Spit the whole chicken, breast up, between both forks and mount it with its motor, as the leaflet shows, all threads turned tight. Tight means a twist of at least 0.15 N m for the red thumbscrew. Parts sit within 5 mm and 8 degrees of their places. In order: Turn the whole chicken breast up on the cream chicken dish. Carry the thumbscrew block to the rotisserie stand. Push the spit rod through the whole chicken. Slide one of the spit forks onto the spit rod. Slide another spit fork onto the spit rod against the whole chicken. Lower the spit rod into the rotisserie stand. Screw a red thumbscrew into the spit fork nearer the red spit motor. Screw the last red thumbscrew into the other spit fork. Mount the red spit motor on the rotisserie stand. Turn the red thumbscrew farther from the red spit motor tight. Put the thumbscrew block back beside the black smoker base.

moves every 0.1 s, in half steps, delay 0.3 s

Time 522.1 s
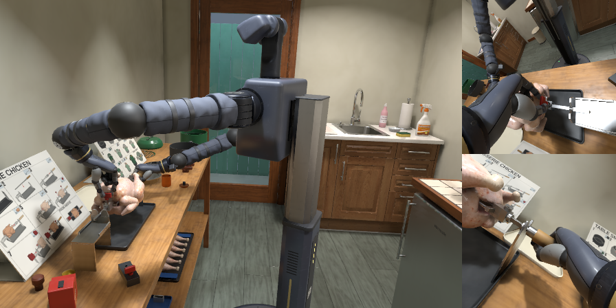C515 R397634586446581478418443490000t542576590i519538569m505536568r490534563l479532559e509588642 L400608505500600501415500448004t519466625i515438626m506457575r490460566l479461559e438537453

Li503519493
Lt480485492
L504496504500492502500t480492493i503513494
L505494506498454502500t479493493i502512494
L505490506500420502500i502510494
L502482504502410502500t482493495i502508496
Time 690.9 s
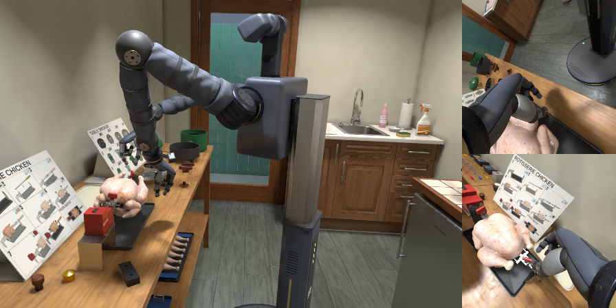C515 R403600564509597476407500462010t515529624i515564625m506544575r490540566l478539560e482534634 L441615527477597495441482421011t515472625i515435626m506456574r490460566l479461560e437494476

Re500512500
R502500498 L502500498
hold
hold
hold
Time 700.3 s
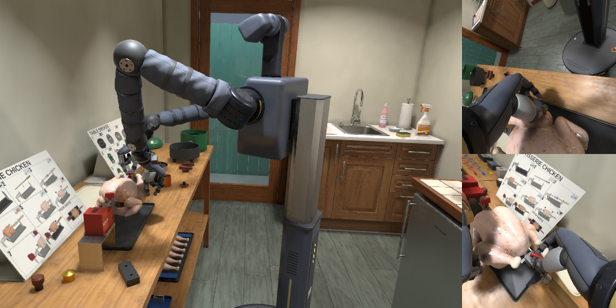C515 R402609561511597477409500459000t516538624i516556625m507545563r490543556l478542551e482552630 L429620536474596498431480430008t518469624i515435626m506456574r490460566l479461560e431499486

Rt500512496 L508500501
L506500501
Lt496504500
hold
Lt498501500
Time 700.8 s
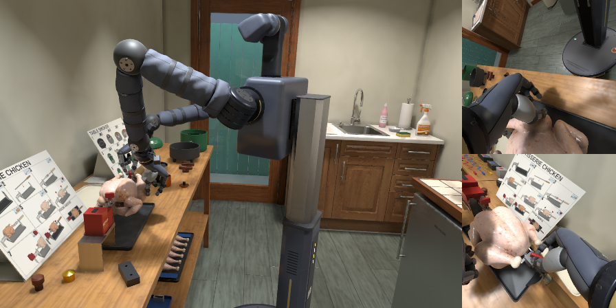C515 R402609561511597476409500459000t515538624i516556625m507545563r490543556l478542551e482552630 L432620536474596498431479430014t513475625i515435626m506456574r490460566l479461560e431499486

Lt499501500
Lt499500500
Lt500499500
L494500501t500499500
L490500501t501498500
L488500501502498500500
L488500501t499500500
L488500499
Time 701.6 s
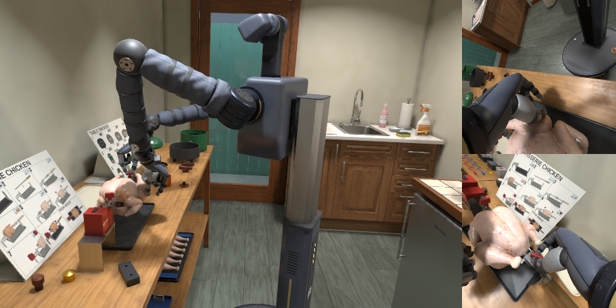C515 R402609561511597476409500459000t515538624i516556625m507545563r490543556l478542551e482552630 L432620536473596498431479431014t513474625i515435626m506456574r490460566l479461560e431499486

L488500499
L488500501
L488502501t494505501
Lt493507501
Lt492508501
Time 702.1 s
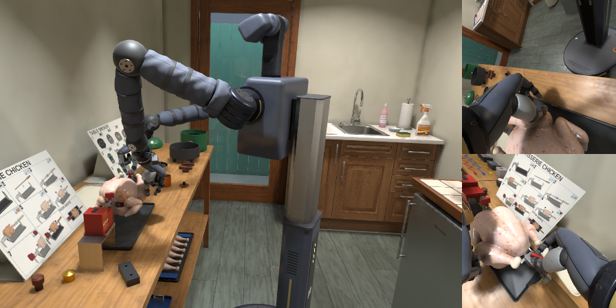C515 R402609561511597477409500459000t515538624i516556625m507545563r490543556l478542551e482552630 L430620536474597498432480430008t518469624i515435626m506456574r490460566l479461560e431500485

Lt491509501
L492500501t490510501
Lt490511501
Lt490511501
Lt489512501
L490502501t489512501
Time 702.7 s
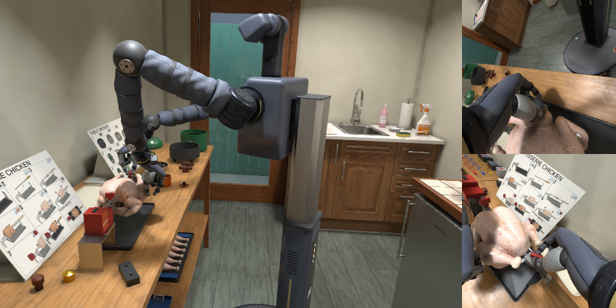C515 R402609561511597476409500459000t515538624i516556625m507545563r490543556l478542551e482552630 L429620536474597498432480430007t518468624i515435626m506456574r490460566l479461560e431500485

L488502501t489513501
R496500500 L486500501
L486500501t489514501
hold
Lt489515501
hold
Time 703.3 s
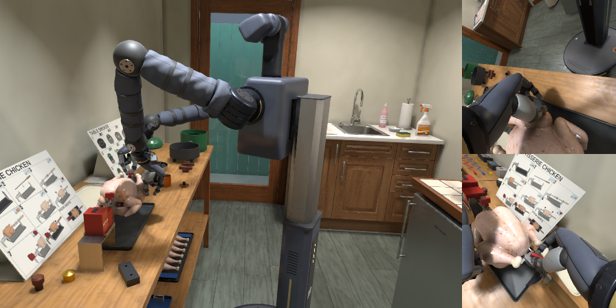C515 R402609561511597477409500459000t515538624i516556625m507545563r490543556l478542551e482552630 L429620536474597498432480430008t516469624i515435626m506456574r490460566l479461560e431500485

hold
Lt494511500
Lt495510500
hold
L496500498t496509501
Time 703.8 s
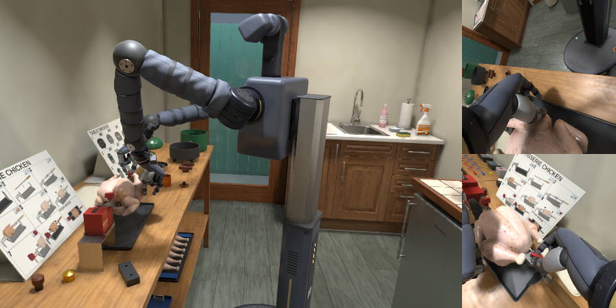C515 R402609561511597476409500459000t515538624i516556625m507545563r490543556l478542551e482552630 L428620537474597498432480430013t512474624i515435626m506456574r490460566l479461560e431500485

L514494497500498498500
L535482492501492494500t497508501
L532448481504478481500t499504500e532474444
L515416468507462469500t505493500
L488410463509454469500t505491499
L460418466507452475500t505492499
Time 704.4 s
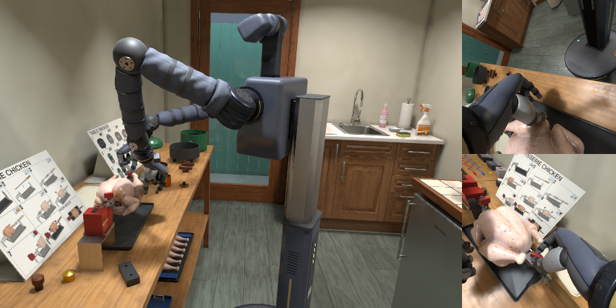C515 R401609561511597476409500459000t515538624i516556625m507545563r490543556l478542551e482552630 L433617535478597498434483426021t509482625i515435626m506456574r490460566l479461560e432498484

L431436471505454485500
L411454477501456494500t501498500
L402464482500458498500
L400468484498456500500
L399478492496452500500
